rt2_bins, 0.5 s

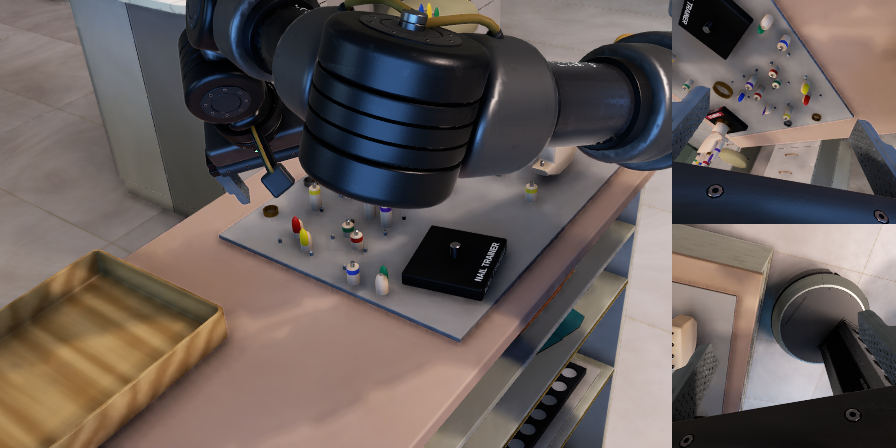R 399 -220 260, 0 0 -100, -68 -73 0, 110. L 362 534 256, 32 -41 -85, 50 84 -22, 110. Camera -346 851 708, 74 -38 -56, -51 -86 -8

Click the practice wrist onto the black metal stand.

0 128 128 128 128 128 128 0 165 82 121 123 60 50 0
